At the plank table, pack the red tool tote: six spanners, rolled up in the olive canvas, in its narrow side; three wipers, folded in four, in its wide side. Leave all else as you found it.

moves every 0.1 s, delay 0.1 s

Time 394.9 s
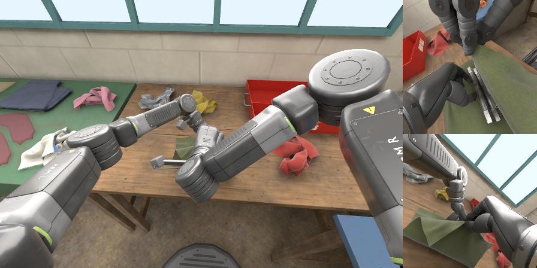C549 R504609337511586550518449584000t514540625i521551626m504550626r487547621l473549609e559541309 L507641346494596471402500520015t514474624i515431625m507457570r490459563l479461557e436583312 E504546

R501498505502500499500 Li500500501
R502498506 Lm500500501r500500501l500500501
R502499506502500500500 Li500499500
R502499506 Li500501500
R501499505501500500500 Lm500499501r500500501l500500501
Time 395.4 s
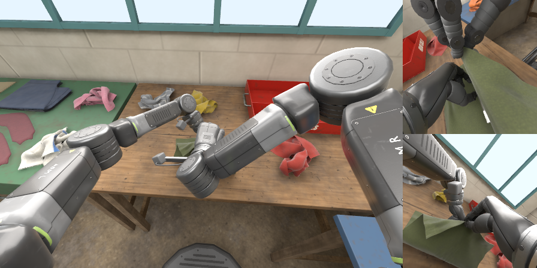C549 R505608340511584553518446582000t514540625i521551626m504550626r487547621l473549609e560540308 L507641346495596471402500520014t515473624i515430625m507457571r491459563l479461557e436583312 E504546

R501499503 Li500501500
R501499501501500500500 Lm500500501
hold
hold
hold
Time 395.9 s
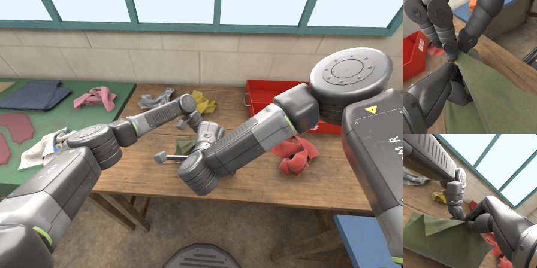C549 R505609341511584553518446582000t514540625i521551626m504550626r487547621l473549609e560540308 L507641346495596471402500520014t515473624i515430625m507457572r491459564l479461558e435583312 E504546

Lr499500501
Lm500500501
hold
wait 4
R500498497
R499498495
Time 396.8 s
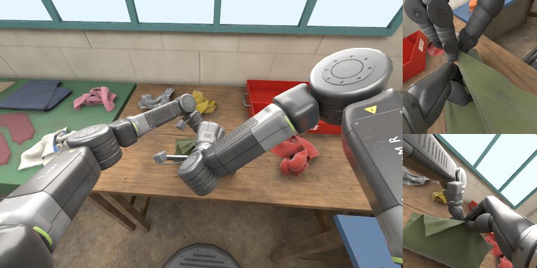C549 R505609341511584553518446582000t514540625i521551626m504550626r487547621l473549609e560540308 L507641346495596471402500520014t515473624i515431625m507457573r490459565l479461558e435583312 E504546

R499498492
R499499489
R499499488
R498499489
R498499491
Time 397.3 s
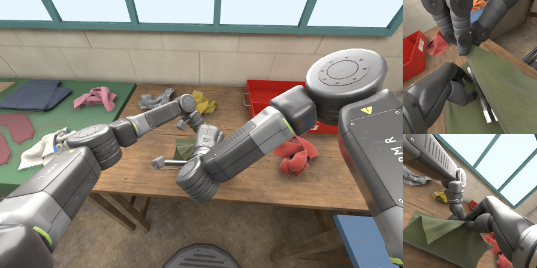C549 R504608337511584553518445582000t514540625i521551626m504550626r487547621l473549609e558540309 L507641346495596471402500520014t515473624i515431625m507457573r490459565l479461558e436583312 E504546

R499499492
hold
L501497500
L501496501
L501495502
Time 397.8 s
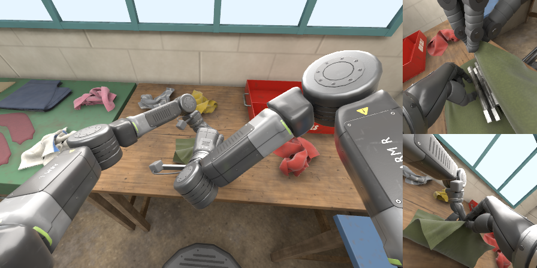C549 R504609335511584553518446582000t514540625i521551626m504550626r487547621l473549609e557541309 L507641346494596471402500520013t515472624i515431625m507457573r490459565l479461558e436583312 E504546

L500494503t500505500i500499500m499500501r500500501l500500501
L500493505501500500500
L497491509504500499500
L495490514506500499500
L492488518508500499500
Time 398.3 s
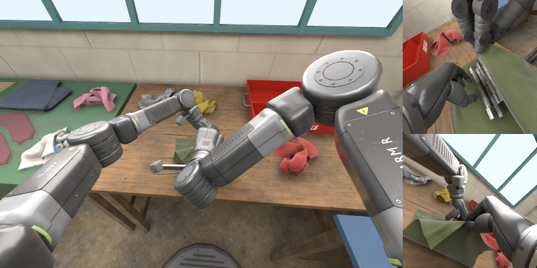C549 R504609335511584553518446582000t514541625i521551626m504550626r487547621l473549609e557541309 L507638350495597474402501520018t515477624i515430625m506457574r490459566l478461559e436581313 E504546

L492488519508500499500
L493489516507500499500
L495492511505500499500
L497495506503500499500
hold
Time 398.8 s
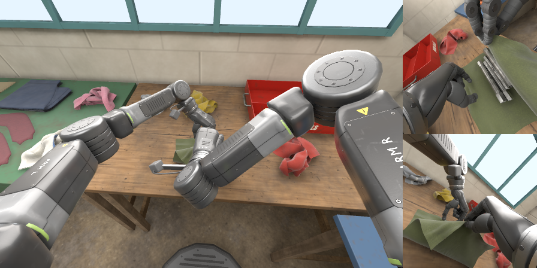C549 R504609335511584553518445582000t514541625i521551626m504550626r487547621l473549609e557541309 L503633359497599485402500520019t515477624i515430625m506457574r490459566l478461559e434578314 E504546

L501499499501500500500
hold
hold
hold
hold
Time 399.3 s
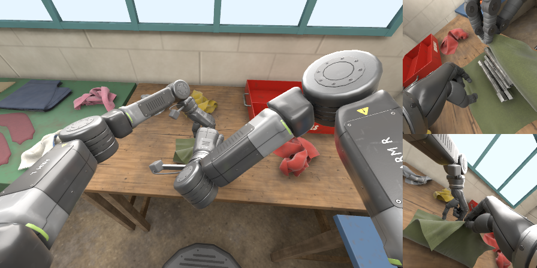C549 R504609335511584553518445582000t514541625i521551626m504550626r487547621l473549609e557541309 L503633359498599486402500520019t515477624i515430625m506457574r490459566l478461559e434578314 E504546

hold
R500498497 L500499499499498501500
R500498495 L500498500498495501500t500501500i500499500
R499499493 L499498501498490502500
R499499491 L499498501497486502500t500502500i500498500
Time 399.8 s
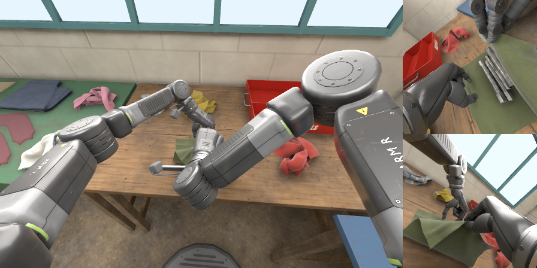C549 R504608334511584553518445582000t514541625i521551626m504550626r487547621l473549609e557541309 L503633359497599484401500515019t515477624i515429625m506457574r490459566l478461559e434578314 E504546

R498499489 L499498501496484503500e491496500
R498499488 L499498502495483503500t500502501i499498500
R499499488e498508501 L499497502496482503500
R499499489e499510501 L499498502496483503500t501502500i500498500
R499499489 L499497502496483503500t500501500
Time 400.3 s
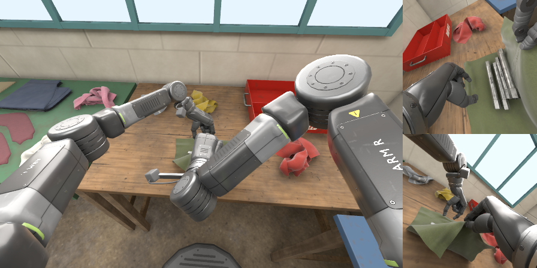C549 R503608329511584553518445582000t514541625i521551626m504550626r487547621l473549609e555543309 L503632360498597476401494485023t515480625i515427625m506457574r490459566l478461559e429576313 E504546

R498499489 L499498502495483503500t500501500
R498499488e489495499 L498498502495483503500t500501500i500499500
R498499488e485488498 L499497501496483503500t500502500i500498500
R499498489e485487497 L498497501497482502500
R499499490e489491498 L499499500497483501500t500502500i500498500
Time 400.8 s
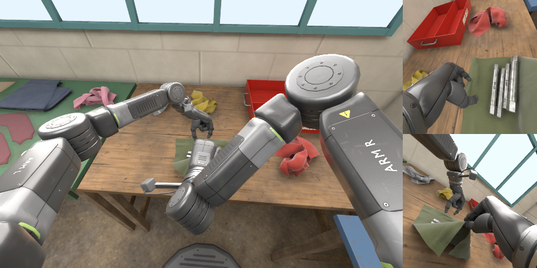C549 R501608323511584553518445582000t514541625i521551626m504550626r487547621l473549609e551542309 L502632361501595468411487456026t515482625i515424626m506457574r490459566l478461559e425575313 E504546

R500499493e491492498 L500500500497483500500
R500499495 L500501499499483499500t500502500i499498500
L500502498501482497500
L500502497502482496500t500502500i500498500e482498493
L500504496501483496500
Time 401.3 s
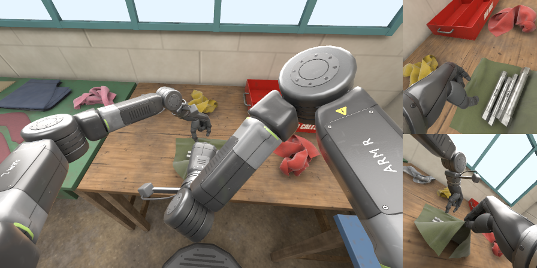C549 R501608321511584553518445582000t514541625i521551626m504550626r487547621l473549609e547539308 L502632361514594469429488431030t515484625i515422626m506457574r490459566l478461559e418574311 E504546

L501503497501483496500t500502500
L501504496501482496500i500499500
L501502496502482495500t500502500i500498500
L501503496502482495500
L501503496502482496500
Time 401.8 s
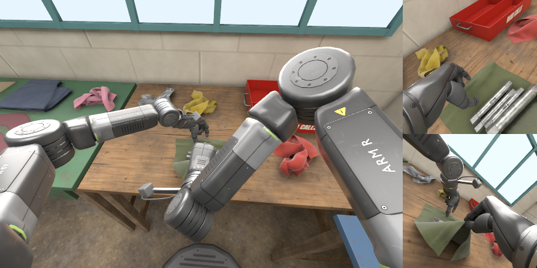C549 R501609321511584553518446582000t514541625i521551626m504550626r487547621l473549609e547540308 L502635360530593478453494412033t515487625i515420626m506457574r490459566l478461559e411575308 E504546

L502503496501483496500
L501503497501484496500t501501500i500499500
L501506497501488497500
L501508498501491498500t500501500e500509496
L501510499
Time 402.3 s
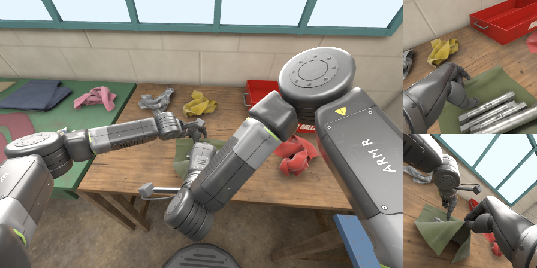C549 R501609321511584553518445582000t514541625i521551626m504550626r487547621l473549609e547539308 L503638360541591489478499403035t515488625i515418626m506457574r490459566l478461559e408581305 E504546

L501510499
L501508499
L501505499
L500502499
hold
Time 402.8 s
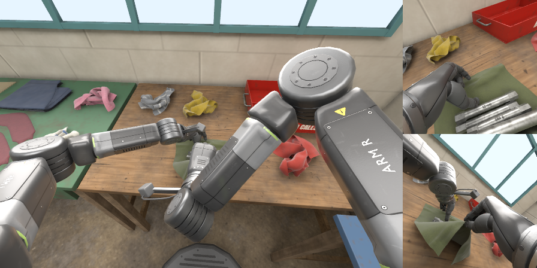C549 R501609321511584553518445582000t514541625i521551626m504550626r487547621l473549609e547540308 L503641360542591491480499402035t515488625i515419625m506457574r490459566l478461559e409584304 E504546

hold
hold
hold
hold
hold
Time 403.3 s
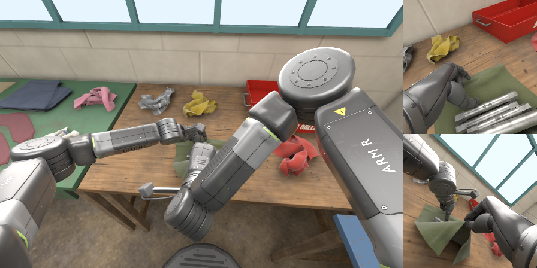C549 R501609321511584553518445582000t514541625i521551626m504550626r487547621l473549609e547540308 L503641360542590491480499402035t515488625i515419625m506457574r490459566l478461559e409584304 E504546

Li499499500
hold
Lt499499500i499500500
L500502498t500495500i500505500
L500502497t501486498i501514498m501500498r500500498l501500498
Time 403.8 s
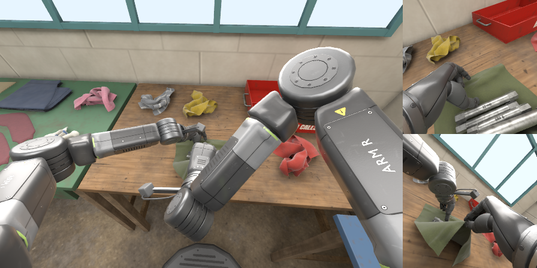C549 R501609321511584553518445582000t514541625i521551626m504550626r487547621l473549609e547540308 L503641360542590491480499402035t515488625i515419625m506457574r490459566l478461559e409584304 E504546

L500502496t501477496i502523496m501500497r500500497
L500502496t501476495i502523495m500500497l501499497
L500500496t500482496i501516496m500500497r500500497
L500499497t500492499i501506499m500500497r500500497l501499498
L500498497t499501501i499497502m500500497l500500498
